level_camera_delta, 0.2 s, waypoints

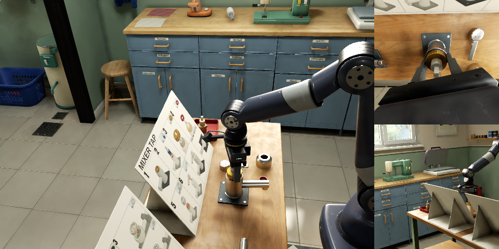R 111 748 779, 2 100 0, -8 1 100, 50. Camera 1649, -3 58 82, 100 6 0

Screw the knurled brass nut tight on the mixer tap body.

R499499501500502500489
